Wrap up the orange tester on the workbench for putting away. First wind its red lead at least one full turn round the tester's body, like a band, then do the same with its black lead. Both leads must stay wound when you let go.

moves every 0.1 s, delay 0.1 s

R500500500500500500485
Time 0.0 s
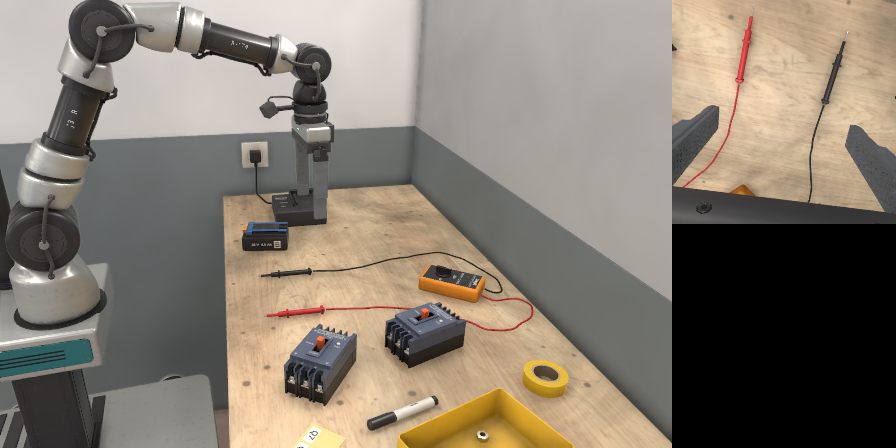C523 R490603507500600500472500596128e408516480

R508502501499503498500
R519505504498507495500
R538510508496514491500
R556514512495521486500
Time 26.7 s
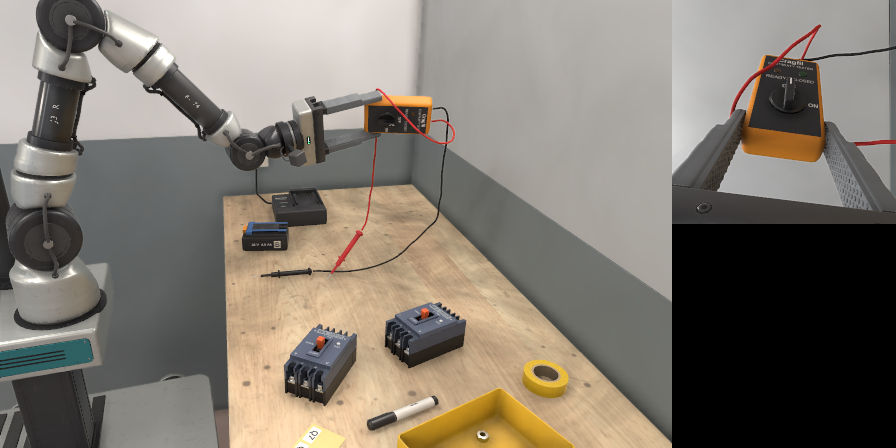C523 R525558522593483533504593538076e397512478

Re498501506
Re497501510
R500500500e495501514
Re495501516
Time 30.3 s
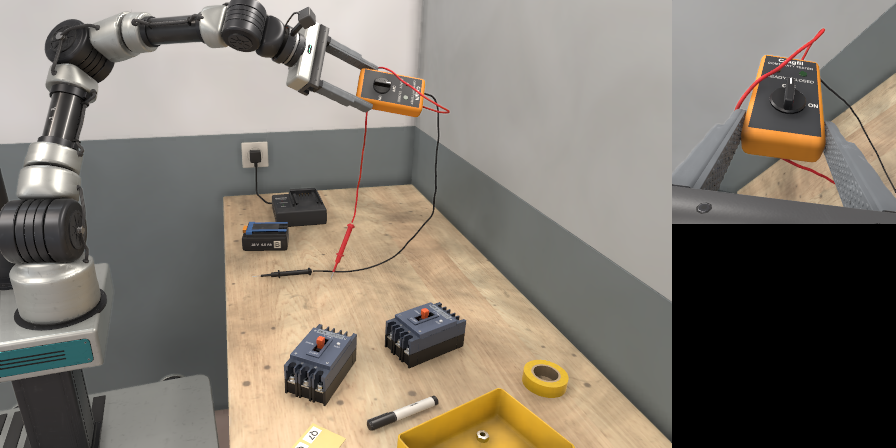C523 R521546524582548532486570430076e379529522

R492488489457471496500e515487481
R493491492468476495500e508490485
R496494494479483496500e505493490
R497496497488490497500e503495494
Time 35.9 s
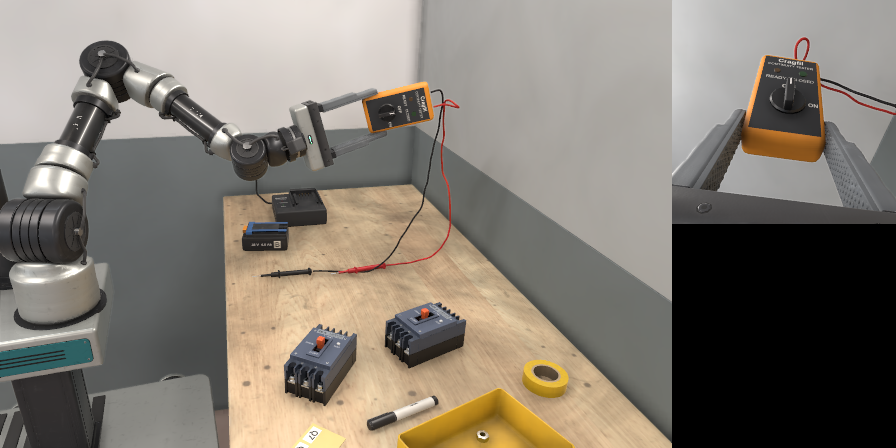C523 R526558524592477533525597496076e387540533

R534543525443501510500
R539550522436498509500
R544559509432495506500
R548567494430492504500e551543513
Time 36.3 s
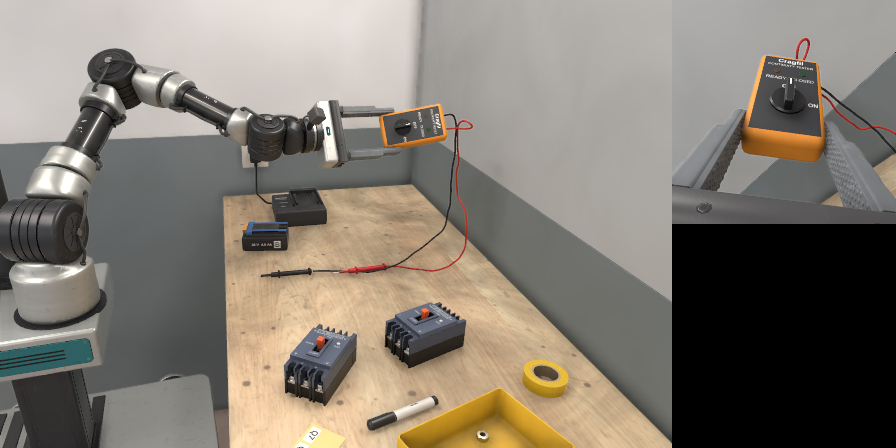C523 R536572532593509537515581443076e389544536

R551574479432490501500
R550579468438489499500
R540580456452492499500
R527580446466496500500
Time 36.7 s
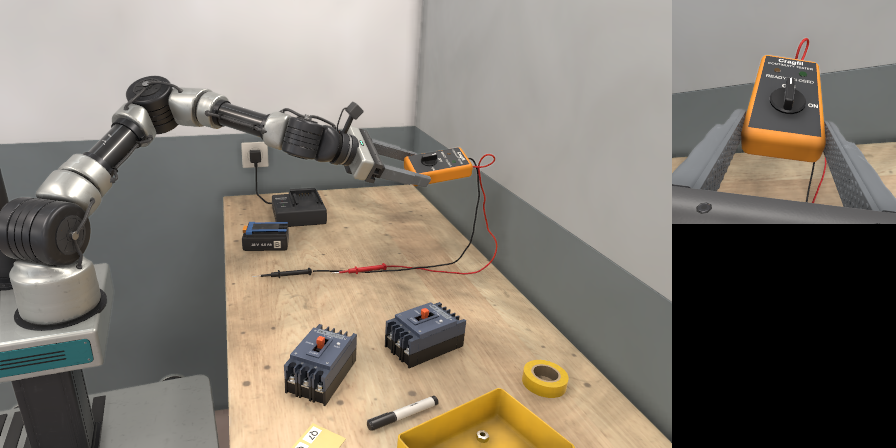C523 R551593527589535530522526406076e405557539

R515579439479501500500e537557502
R504578438487504501500e531554500
R488578450492504502500e516552505
R473576465
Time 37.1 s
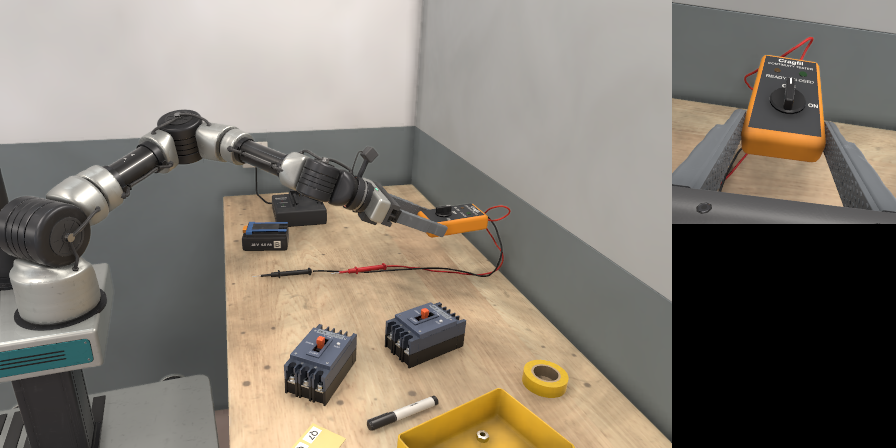C523 R556618509588542521522502403076e418575540

R464568482497501502500
R464559492498500502500
R469548498499499503500
R474540501
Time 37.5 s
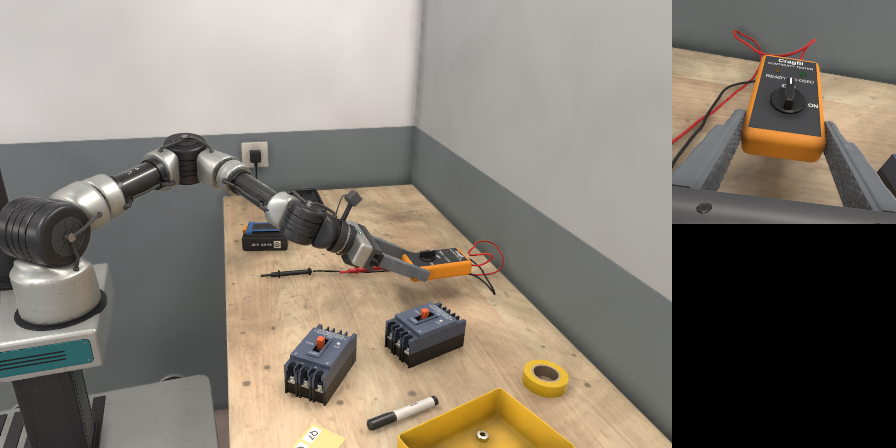C523 R547638503587545519521499402076e418589543

R479533503500499502500
R483527503500499501500
R489518502
R494510501
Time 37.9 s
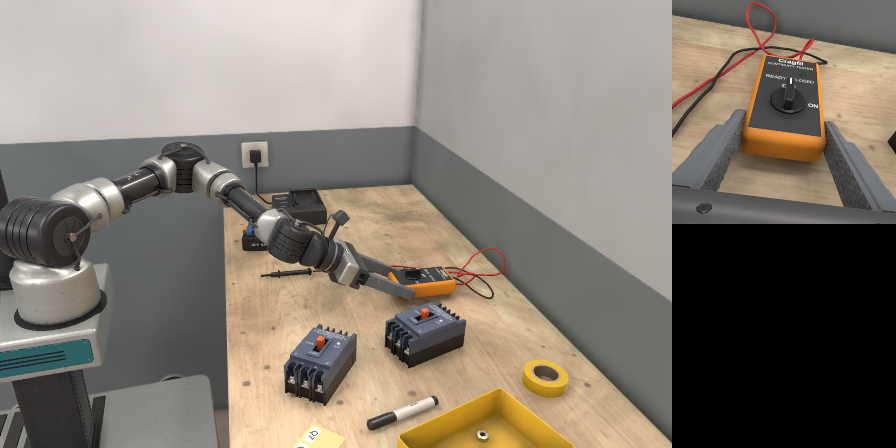C523 R540649504586547520522500403076e414594546

hold
hold
hold
hold
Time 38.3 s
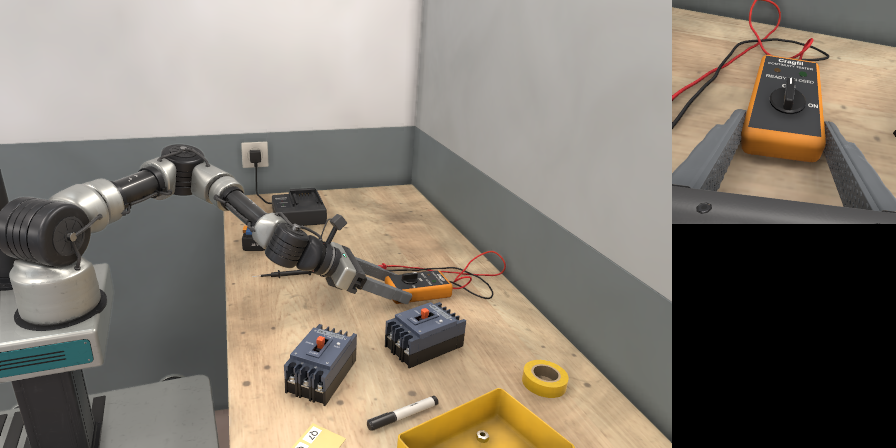C523 R539651504586547520523500403076e414596546

hold
hold
hold
hold
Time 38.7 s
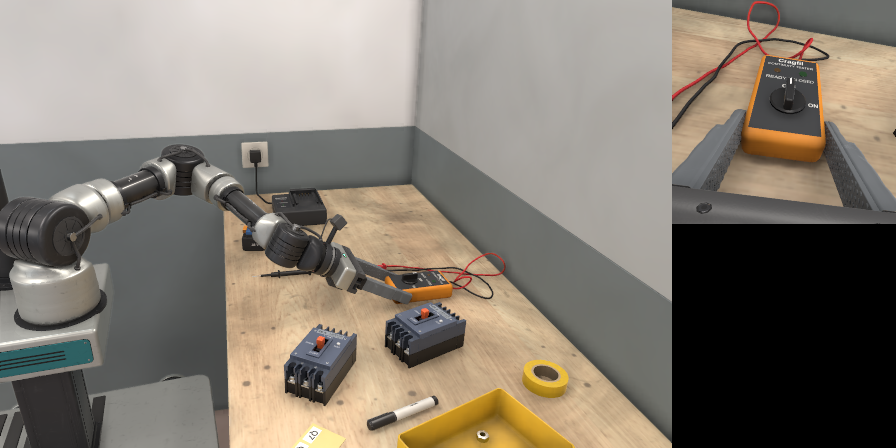C523 R539651504586547520523500403076e414596546

hold
hold
R500500500500500500522
hold
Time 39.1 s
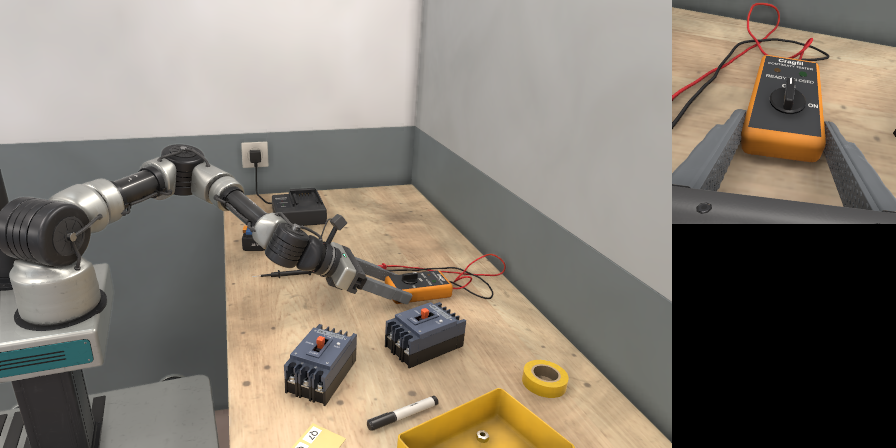C523 R539651504586547520523500403078e414596546

hold
hold
R499500500
R494495499
R486489497
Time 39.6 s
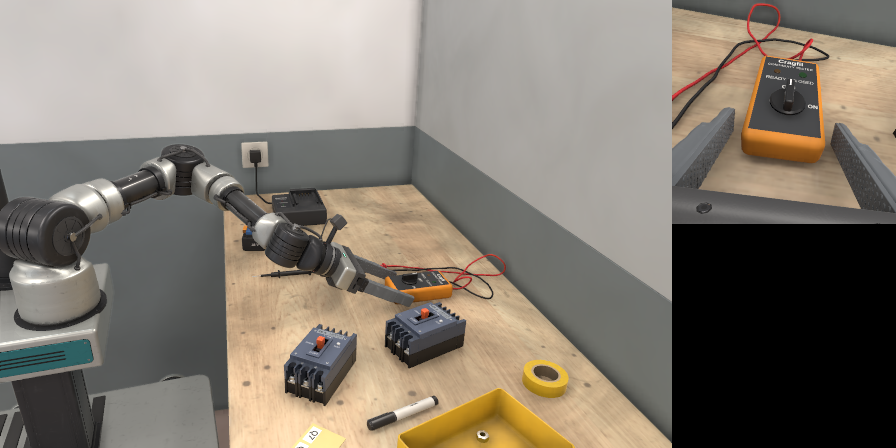C523 R539651504586547520523500403098e414596546

R474478496500500501500
R464470495499500504500e478471507
R465471506497499512500e475453505
R473476518494498522500e480439498
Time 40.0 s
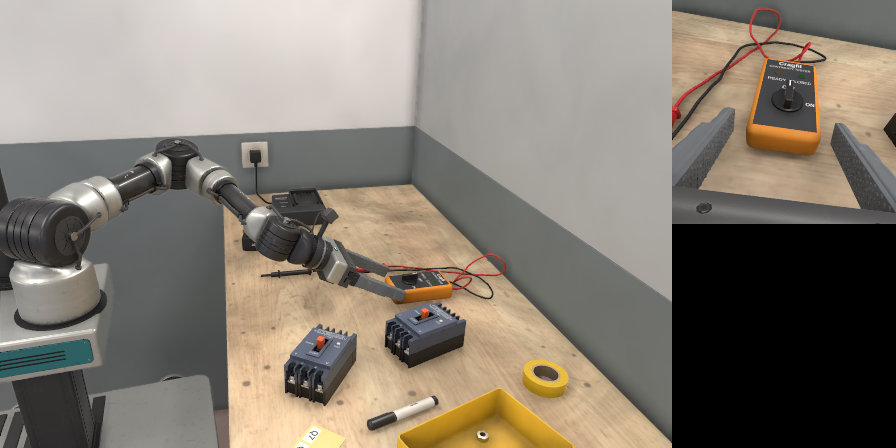C523 R533646503585548520523500403098e410591548

R484484530491498531500e490440491
R492487536489497537500e503447485
R497489538487497539500e519464481
R499489537487497540500e535480477
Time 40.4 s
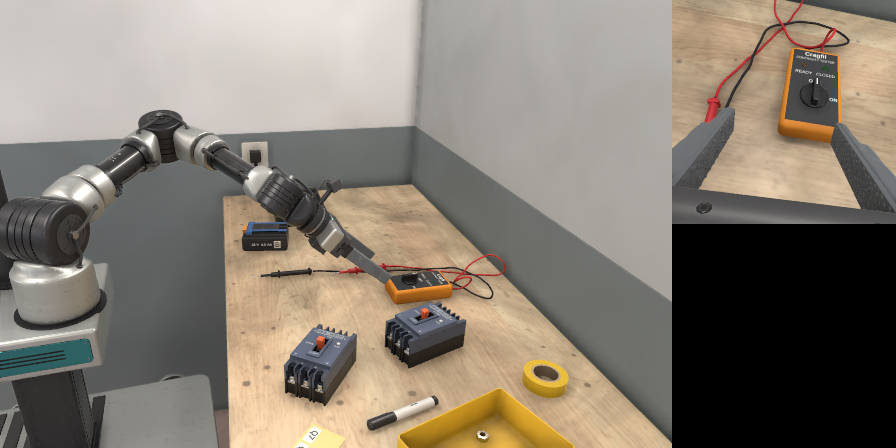C523 R526640511569570518525500403098e406575546

R499489537486498541500e549493472
R498490534487498539500e558502467
R498490530488498536500
R497491526490498531500
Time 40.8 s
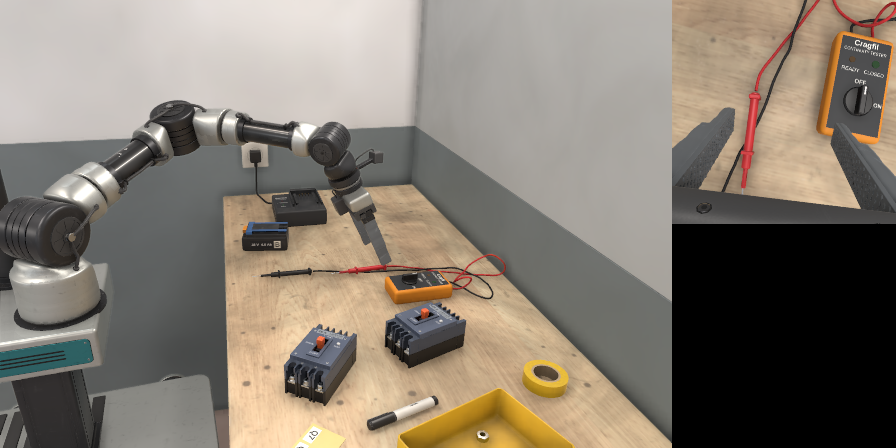C523 R527637523533594510529499404098e418570539

R498492522493498525500
R498494516495499518500
R498496510
hold
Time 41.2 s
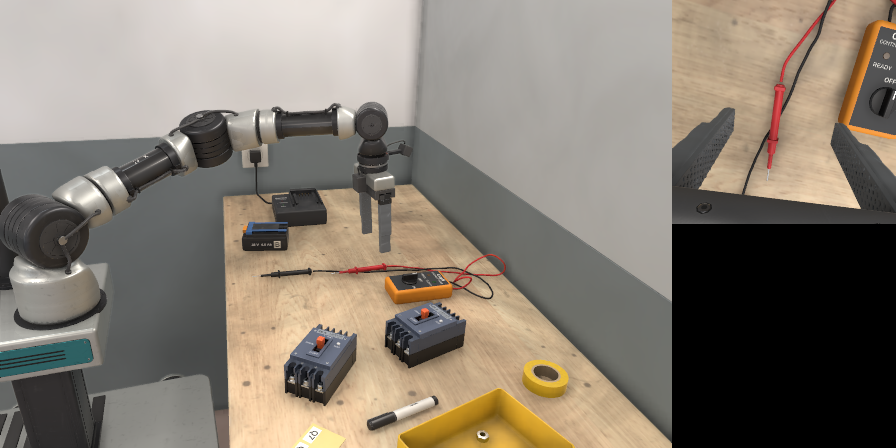C523 R526634531504600500531499405098e436573526

R499499503
hold
hold
hold
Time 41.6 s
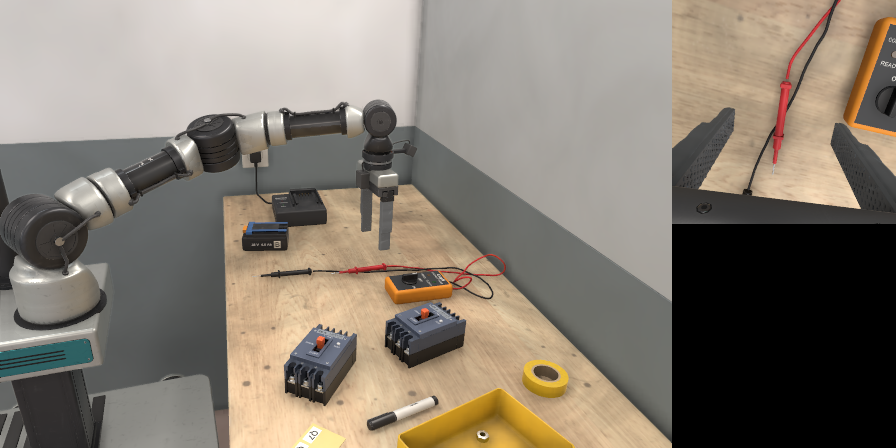C523 R526634532500600499531499405098e439574523

R501509501501500500460
R501518501500500500460
R502529501500500500460
R502535501500500500461
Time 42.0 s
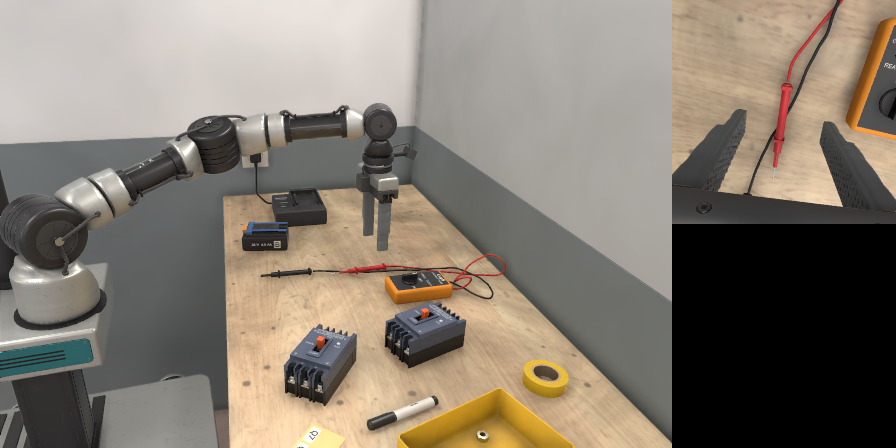C523 R526637532500600500531500405065e439575523

R502538501
R502538501
R502534501
R502528501
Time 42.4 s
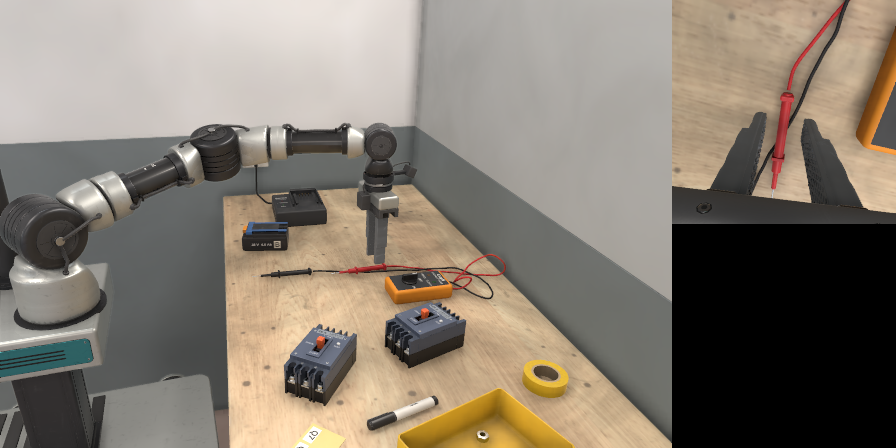C523 R526648532500600500531500405036e439580525

R501518500
hold
hold
hold
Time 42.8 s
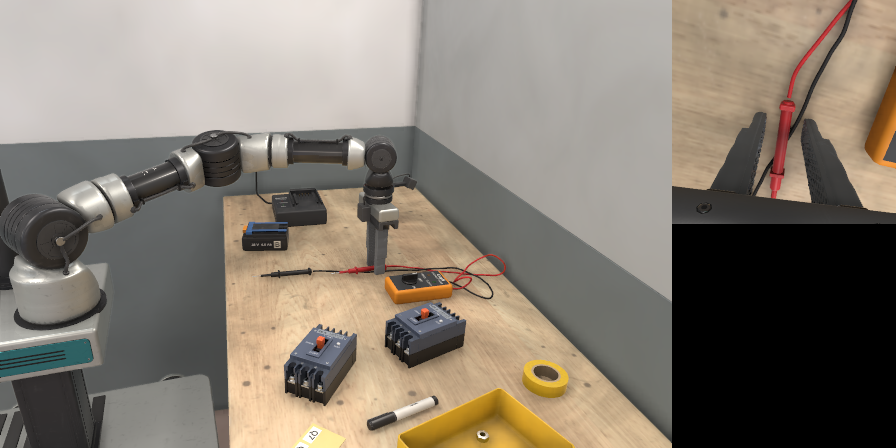C523 R527654532500600500531500405036e439583525

hold
R500500500500500500464
hold
hold
hold
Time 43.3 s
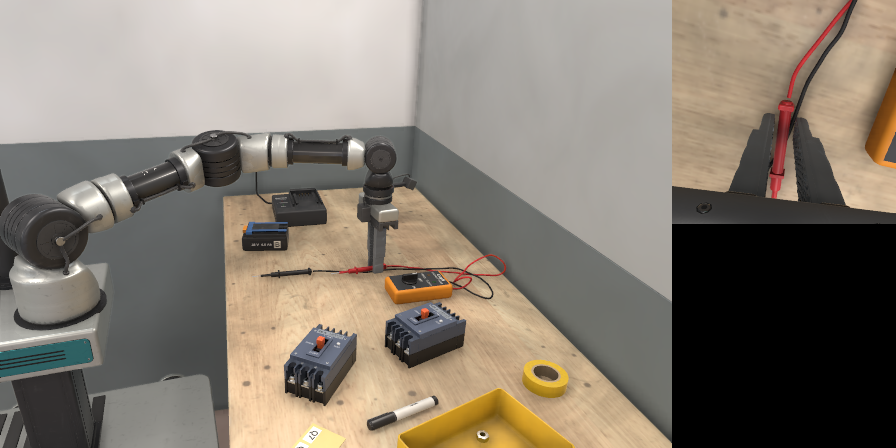C523 R527654532500600500531500405012e439583526

hold
hold
R500498501
R499490506500503497500
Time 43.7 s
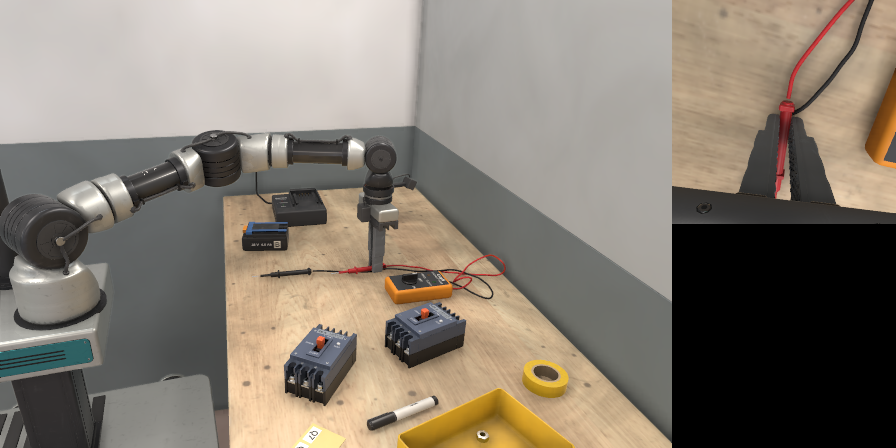C523 R527654532500600500531500405011e439583526

R498478513501507493500
R495461523502512488500
R493446532502516484500e453476533
R491434539502520482500
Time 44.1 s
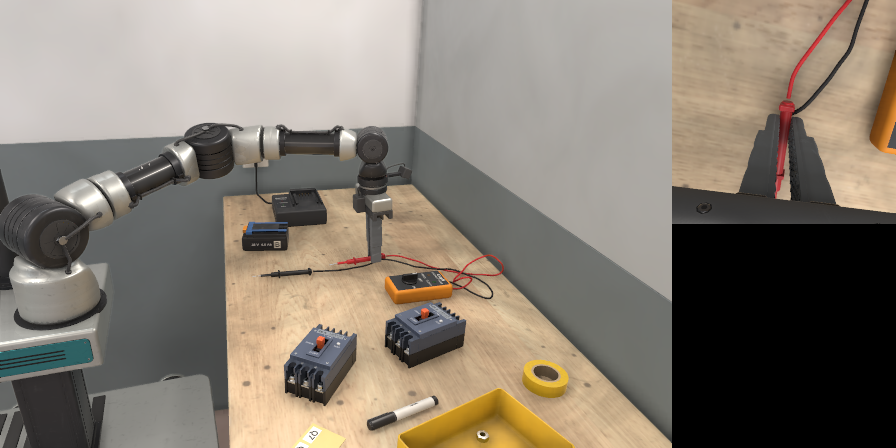C523 R526647536507600501524499403011e435580529

R490428544501521482500
R490425548500522483500
R490425549500522485500
R490424548500521485500
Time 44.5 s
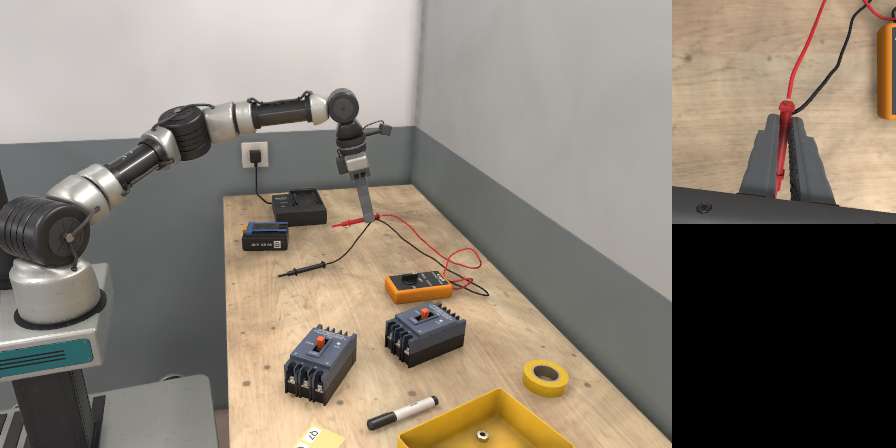C523 R523625550526597498502498400011e420572538

R488423541500520486500
R483421522500515489500
R478421500501509492500
R473425476501503496500
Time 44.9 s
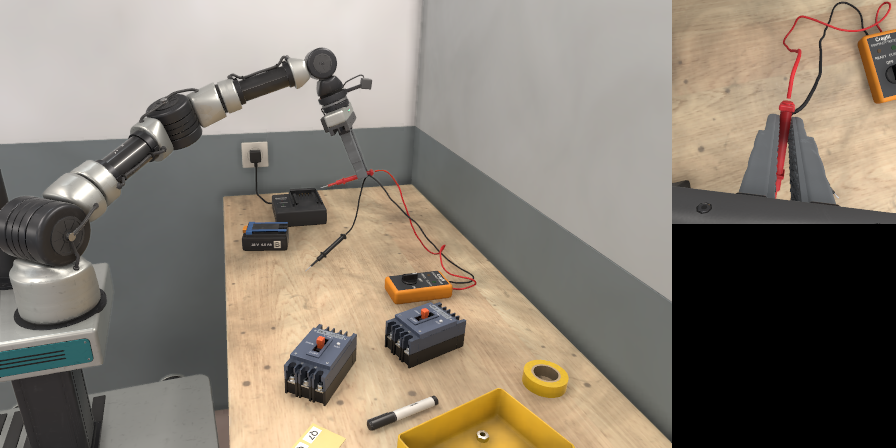C523 R519602561538592491482498402011e415567539

R470430459501498499500e471464495
R469435449500495501500
R469437444500494502500
R469437443500493502500
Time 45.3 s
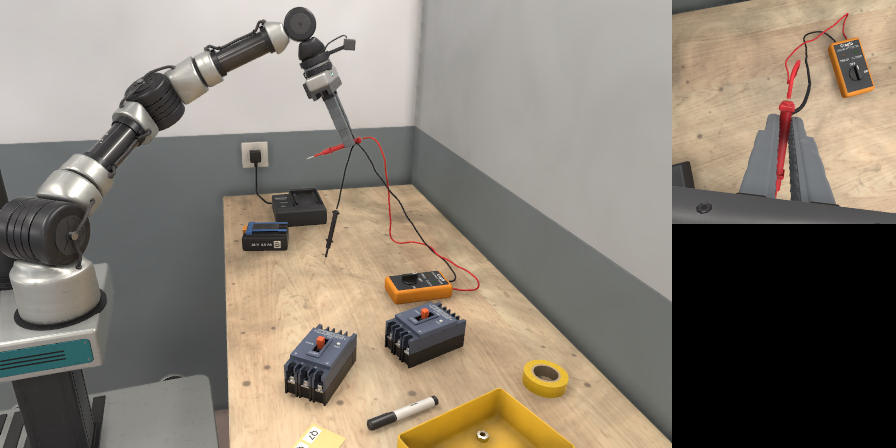C523 R511580550540591493483500401011e406556538

R469438442500493502500
R468438443500493502500
R469439443499493502500
R470441446499494502500
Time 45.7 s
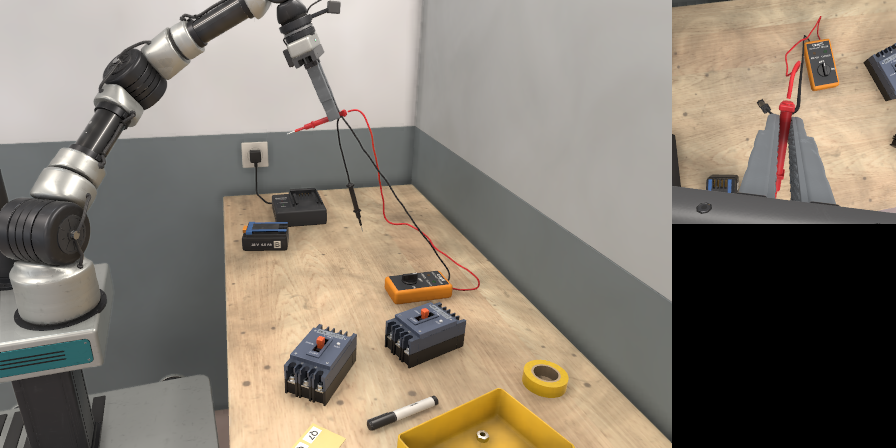C523 R501561532539592497491500400011e399543532

R473446450500494502500
R478457460
R484469470500497501500
R490482482
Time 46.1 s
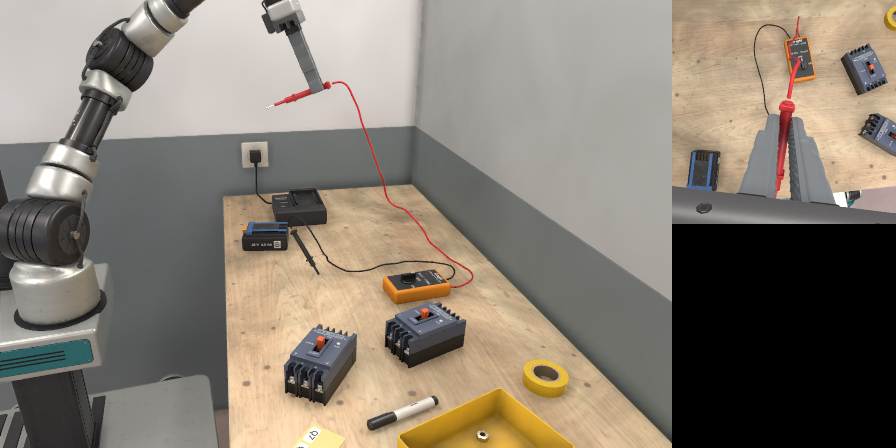C523 R493545518538593499497500400011e396533523

R495491491
hold
hold
hold
